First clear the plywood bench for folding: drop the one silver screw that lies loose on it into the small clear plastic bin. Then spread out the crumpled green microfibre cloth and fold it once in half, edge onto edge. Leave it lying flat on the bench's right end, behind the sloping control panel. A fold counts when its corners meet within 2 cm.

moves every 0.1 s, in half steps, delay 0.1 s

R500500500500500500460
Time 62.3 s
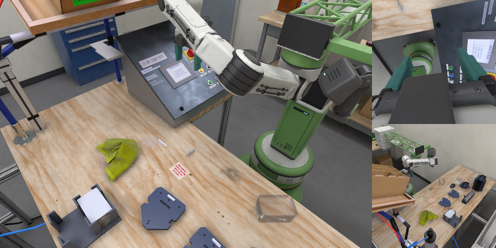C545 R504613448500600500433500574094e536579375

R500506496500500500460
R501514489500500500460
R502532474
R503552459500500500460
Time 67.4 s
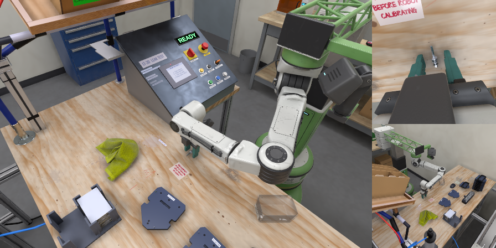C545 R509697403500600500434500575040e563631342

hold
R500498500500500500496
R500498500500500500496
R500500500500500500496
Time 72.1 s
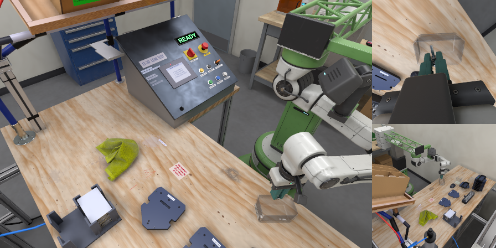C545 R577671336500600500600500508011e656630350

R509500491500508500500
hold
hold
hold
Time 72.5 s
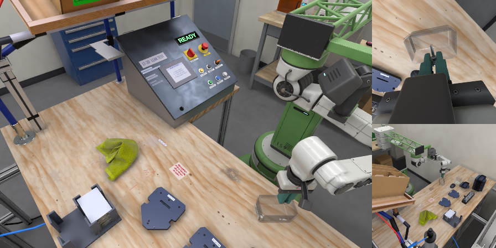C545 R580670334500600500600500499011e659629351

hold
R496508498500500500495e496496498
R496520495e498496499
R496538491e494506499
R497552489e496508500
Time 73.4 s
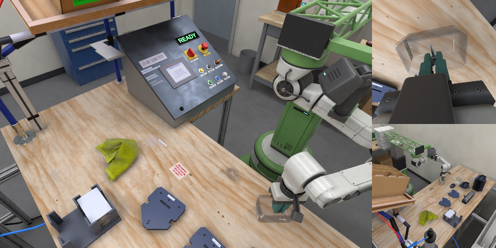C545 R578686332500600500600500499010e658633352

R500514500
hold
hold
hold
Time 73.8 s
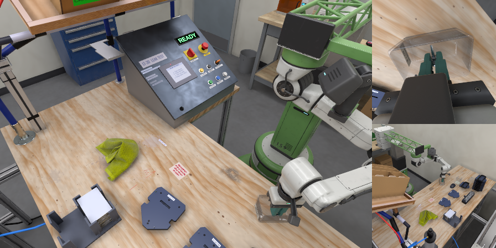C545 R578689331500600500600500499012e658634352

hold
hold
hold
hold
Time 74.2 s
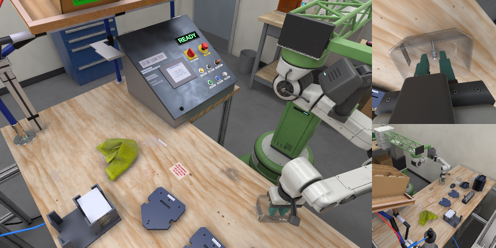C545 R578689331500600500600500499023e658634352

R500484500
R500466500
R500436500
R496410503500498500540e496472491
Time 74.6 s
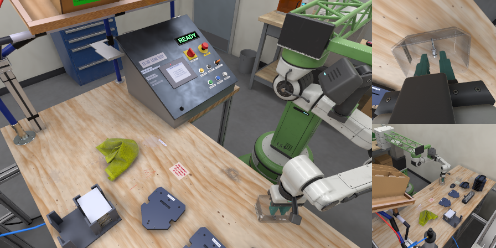C545 R578685331500600500600500499023e658632351

R478396516500498500540e471502478
R454404533500492500540e436524463
R427436550500474500540e412520452
R409468563500456500540
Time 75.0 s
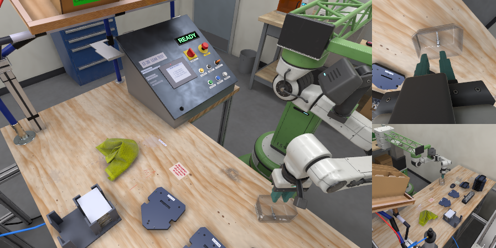C545 R572664336500600500600500504028e647632344

R398488571501450498538
R392492575500454500500
R391494576502456501500e374500464
R391494576502456501500
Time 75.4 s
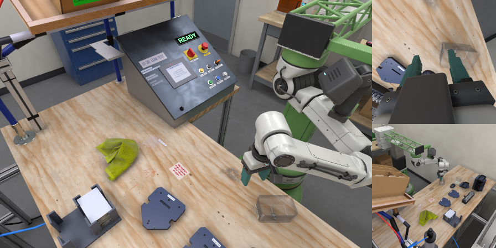C545 R550661351500600500593500537064e622631335

R392496575500456500500
R392496575500456500500
R391494576500456500500e374454500
R391494576499458502500
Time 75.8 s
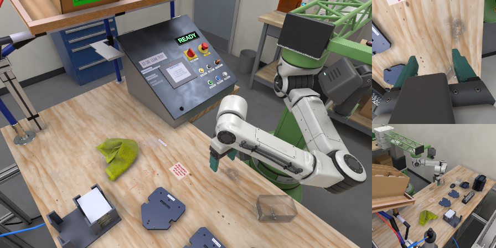C545 R527660366501600500577499564070e594626333

R392494575499458502500
R390496574502456501500
R392494575502456501500
R392492575499456502500
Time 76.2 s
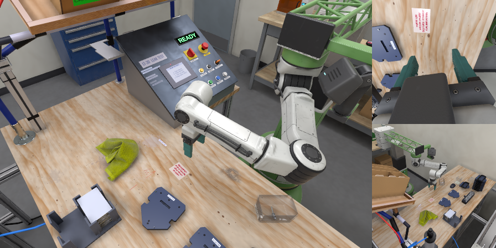C545 R507659380501600500556500583070e573622337

R392492575499456502500
R392494575499458502500
R393496573500458500500
R393494573501458503500
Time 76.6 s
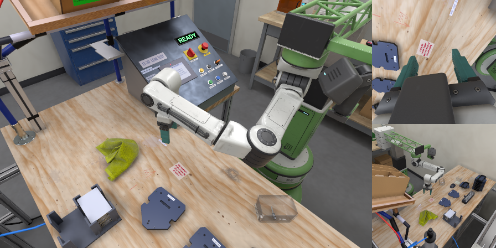C545 R484658396501600500528500596070e548620350

R400494568501460503500
R412494558499464502500e442420574
R436496541499474502500e464424553
R460492520499484502500e477466536
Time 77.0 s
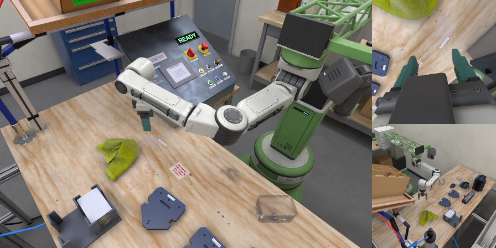C545 R461657412501600499497501600070e529608370

R482500509502494501500e491498513
hold
hold
hold
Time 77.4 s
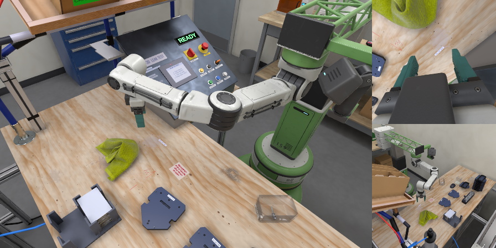C545 R457656414500600500492500600070e528608372

R490510497
R474524493500498500500
R452548489
R435570482499498502500
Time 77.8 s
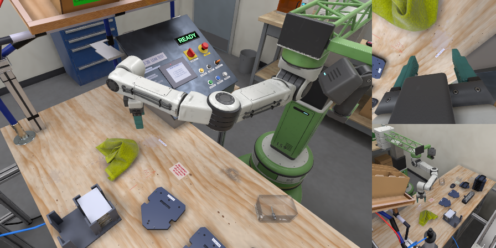C545 R455659414500600500492500600070e526610373

R434594484499498502500
R444606487
R466602492e484550532
R488586496e494540512
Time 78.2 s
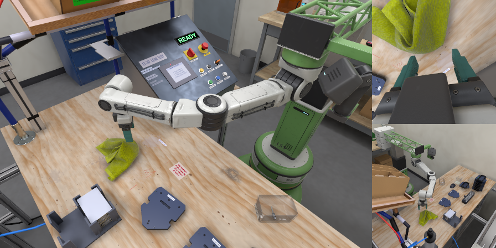C545 R441680410500600500491500600070e519622384

R498562499
R500544500
R500520500
R500508500500498500500
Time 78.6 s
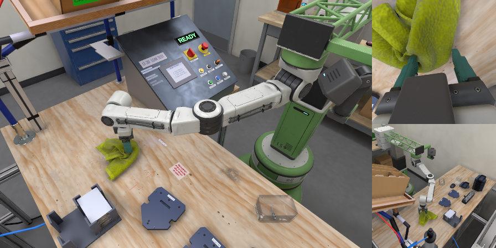C545 R441692410500600500491500600070e519627385

hold
hold
hold
R503502499500500500490
R503502499501500498490
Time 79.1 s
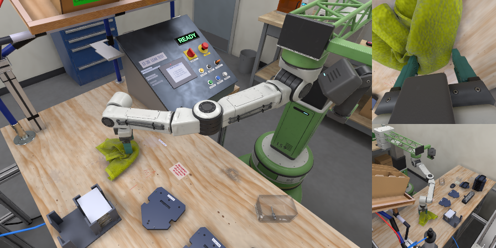C545 R440692410499600499490501599070e519627385

R500500500501500498490
hold
R501500503502500501490
R502502501502500501490
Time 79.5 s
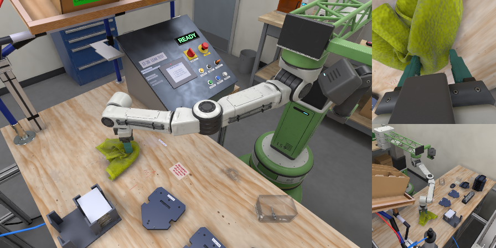C545 R440692410500600499490501599060e519627386

R502502501502500501490
R502500501501500498490
R501500503501500498490
R501500503500502500490
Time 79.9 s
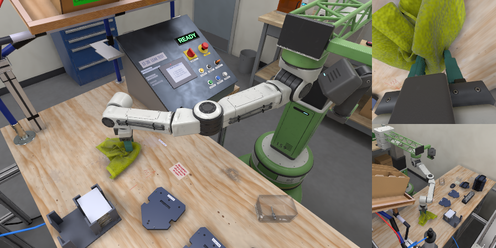C545 R441692409500600499490501599041e519627385

R501502503502500501490
R502502501503500499490
R502500501501500498490
R502500501500500500490
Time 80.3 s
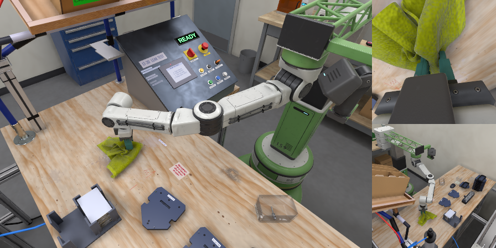C545 R441692410500600500490500600019e519627385

R499502502500500500491
R500502500500500500492
R501502503501500498493
R502500501501500498493
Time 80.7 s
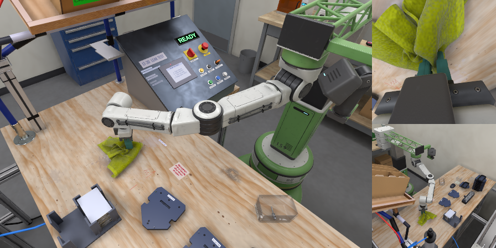C545 R440692410499600499490501599015e519627385

R501502503500502500493
hold
hold
hold
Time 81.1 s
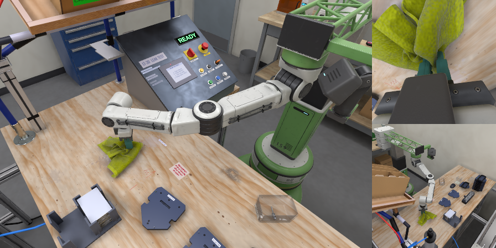C545 R440692410499600499490501600014e519627385

R504500500
R513498500
R529494501
R557494502
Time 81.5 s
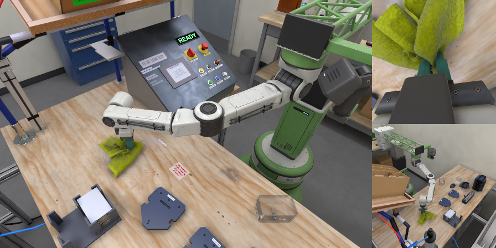C545 R443691410499600499491501600014e521627382

R582494502501502498500e546492425
R598498501501504498500
R603500501501506498500
R607502501501506498500
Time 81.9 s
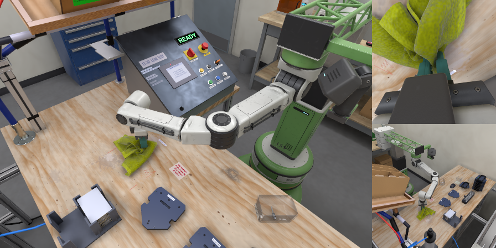C545 R462691410499600499493500600014e532627366

R607500501501506498500
R602500503501506498500e554498447
R593502503501506498500e546494459
R571502503e536496469
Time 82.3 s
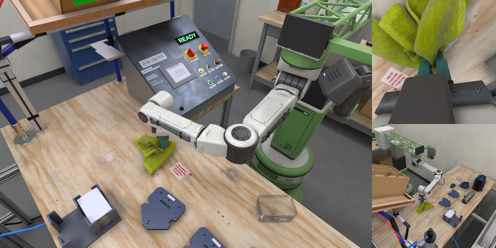C545 R483691411499600500497500600014e543626354

R545502501501504498540e523504482
R522500500
hold
R502500501499500497500
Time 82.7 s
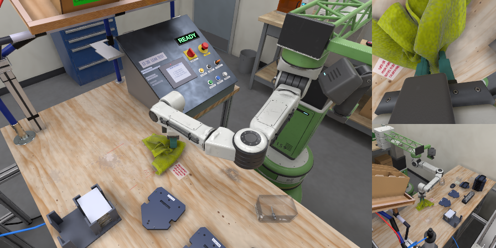C545 R489691411499600500498500600031e547627351

hold
hold
hold
hold
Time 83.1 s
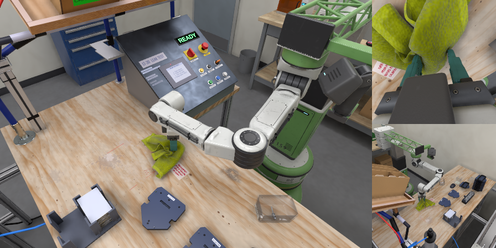C545 R489691411500600500498500600054e546627352

R500500500
hold
R500498500
R500486500
R500468500
R500436500
R496410498500502500490e499450497
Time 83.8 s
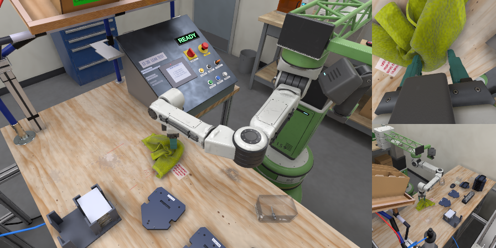C545 R489684411500600500498500600054e546623352

R479404496500514500474e493446505
R459416492500528500500e484452514
R438442490500548500500e471472526
R423466487500564500500e462484534
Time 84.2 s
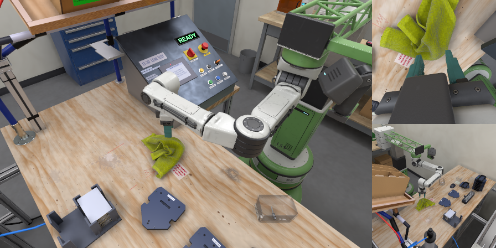C545 R481667409500600500518500598036e543614354

R421484487500566500500e461494536
R428490487499558502500e464496535
R446494490499544502500e472498528
R465498493499528502500e485498517
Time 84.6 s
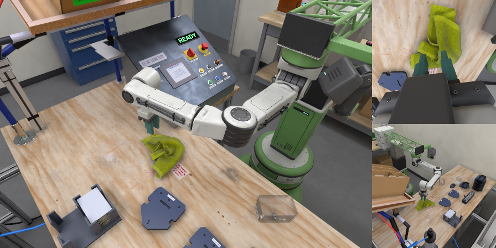C545 R467664407500600500554500584028e537613360

R484498496
R496498500500504500500
hold
hold
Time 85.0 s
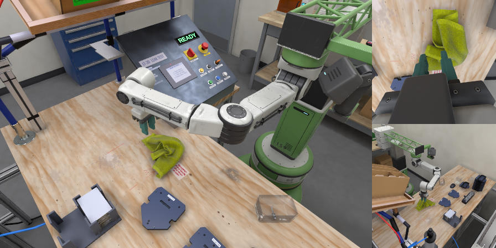C545 R464664406500600500561500579028e534612363

R502510492499496502495
R506524480496490503500
R512548463495484502500
R515568449494478504500
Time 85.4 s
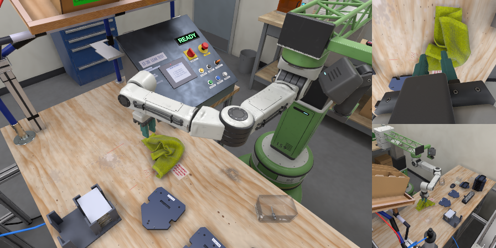C545 R465669402499600498556502583028e536615360

R517586441493474505500e533534467
R516592443493474505500
R510584463496484503500
R505568487
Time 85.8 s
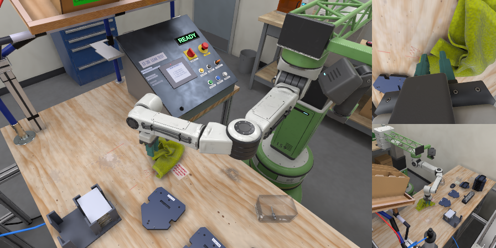C545 R468686392497600493542507590023e541621356

R501546498
R500528500
R500514500
hold
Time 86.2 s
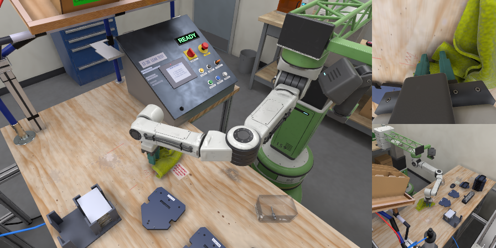C545 R469694391497600494541507591023e542628355

hold
R500500500
R500498500498500499490
R501500498498500499490
R501500498499500502490
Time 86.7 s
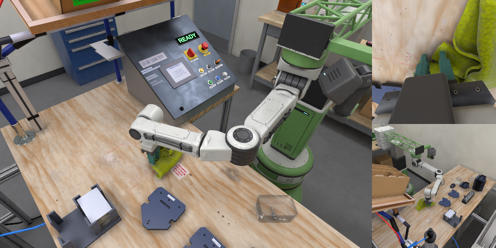C545 R469694391497600493541507591023e542628355

hold
R500500500500500500490
R500500500500500500493
R500500500500500500493
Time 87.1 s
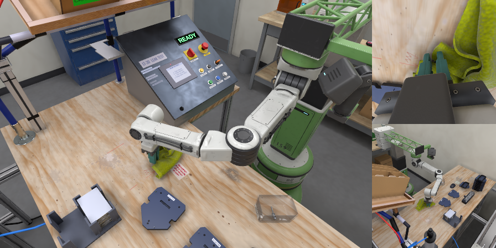C545 R469694391497600493541507591013e542628355

R500500500500500500493
hold
hold
hold
R500500500500500500495
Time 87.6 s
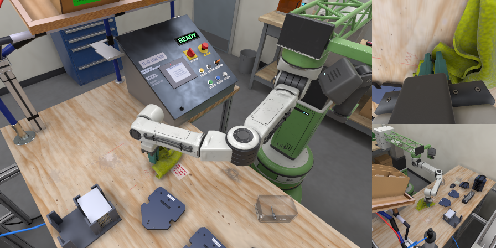C545 R469694391497600493541507591004e542628355

hold
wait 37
R499500497
R498498495
R497498492
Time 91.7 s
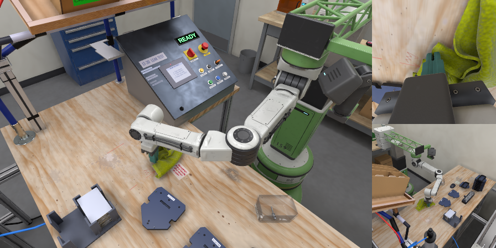C545 R468694391497600494541507591003e542628355

R496496491
R496494491
R496496494
hold
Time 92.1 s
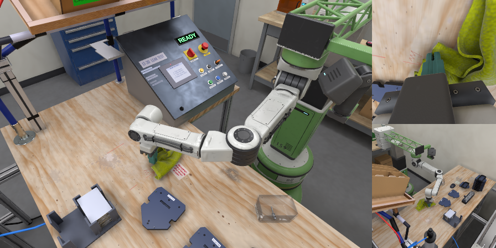C545 R468693389497600494541507591003e543627355

hold
hold
R501490503500502500500e497488501
R501478503501506498500e501482498
R502458505504512497500e498476499
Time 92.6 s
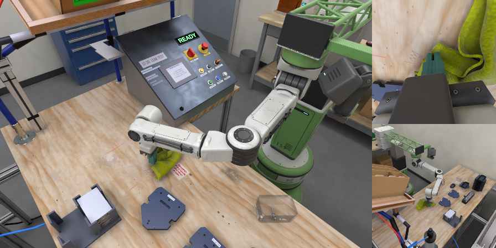C545 R468692389497600494542507590003e542625355

R503444508506516496500
R503432508505518498500
R503436508505518498500
R502452505504516497500
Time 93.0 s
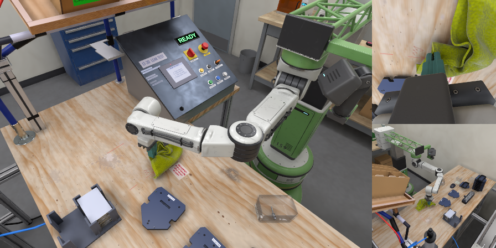C545 R468680390498600498553503585003e543620354

R503470504504510497500
R501484503
hold
hold
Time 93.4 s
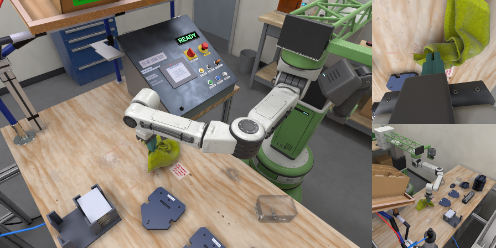C545 R468674391499600500558501582003e543619355

hold
hold
hold
hold
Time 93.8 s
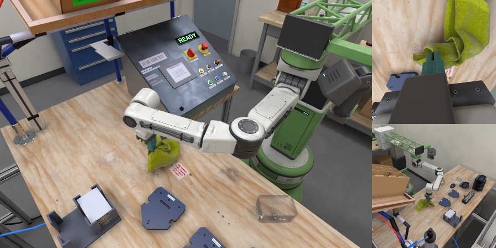C545 R468675391499600500557501582003e542619355

hold
hold
hold
R497508501
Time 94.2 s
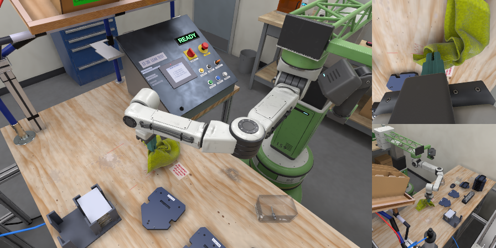C545 R468675391499600500557501582003e542619355

R496520500
R489538499e492516507
R485552499e491520509
R482560500
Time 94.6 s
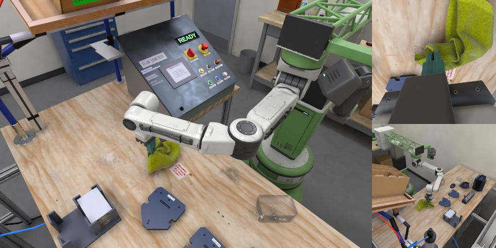C545 R466680391499600500557501582003e541622356

R484560501
R488544501
R493528501500502500527
R496512500
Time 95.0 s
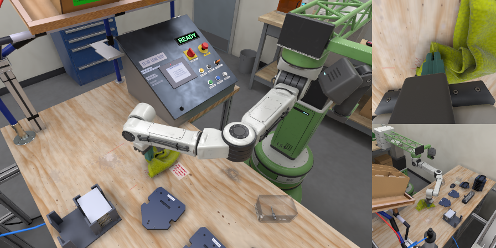C545 R464691391500600500558500582003e539627358

hold
R500498500
hold
hold
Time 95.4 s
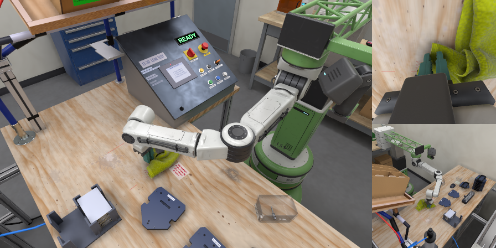C545 R463692391500600500558500581021e539628358

hold
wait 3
R500498500
R500484500
R502466501
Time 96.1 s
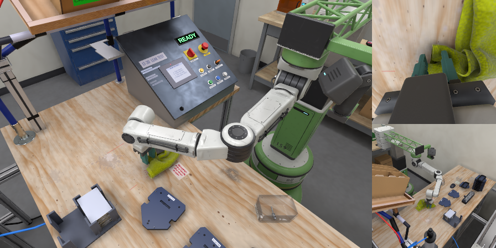C545 R463692391500600500558500581030e539627358

R510440498
R518426496e512454486
R521436495
R518456496
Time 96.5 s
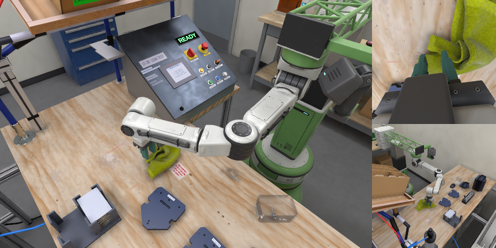C545 R465679390499600500558501581030e541619356

R512480499
hold
hold
hold
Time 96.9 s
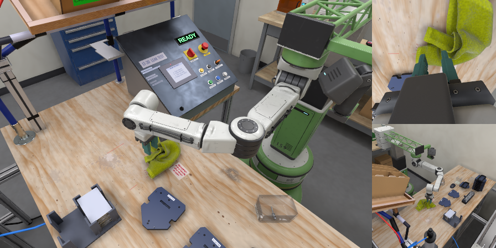C545 R467676390500600500558500581030e542618355

hold
R491508500497496501493
R479522501495492502500
R466544500494488504500
R459562501493488505500
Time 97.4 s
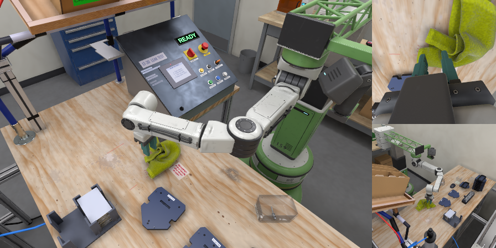C545 R464679390499600497555503584030e539620357

R470568501493490505500
R488562501e490526511
R498546499
R500528500
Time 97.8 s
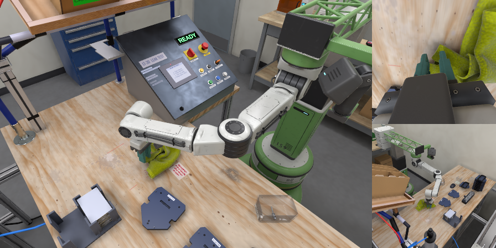C545 R460692390497600493550507586023e537626360

R502512501
R502504501
hold
hold
